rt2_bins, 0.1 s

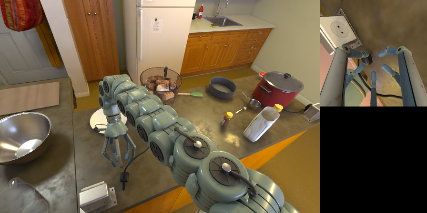R 402 -289 67, -22 50 -84, -83 -54 -11, 49, tips 0 -31 192, 29 -10 192, 18 25 191, -18 25 191, -29 -9 191. Camera 271 28 755, -2 -71 -70, -99 -7 10

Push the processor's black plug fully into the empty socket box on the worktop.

0 126 132 122 130 130 129 185 128 128 128 128 128 128 128 128 128 128 128 128 128 128 128
